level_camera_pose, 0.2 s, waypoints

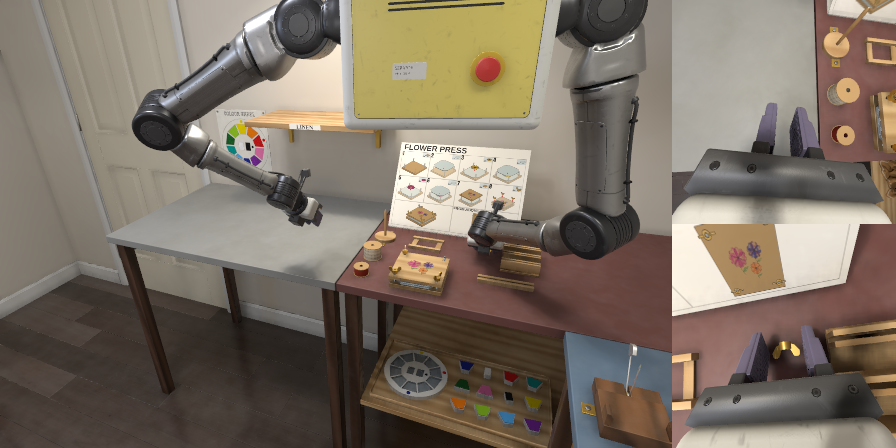R 431 609 1094, 31 67 67, 91 0 -42, 42. L -88 491 1084, 37 71 60, 85 0 -52, 20. Base. Camera 633, -2 43 90, 100 5 0
R608652523531567567591500458042 L478623521537571560585500448020 B500500500

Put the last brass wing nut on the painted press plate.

R608652523530567568591500460025 L478623521537571560586499448020 B500499500
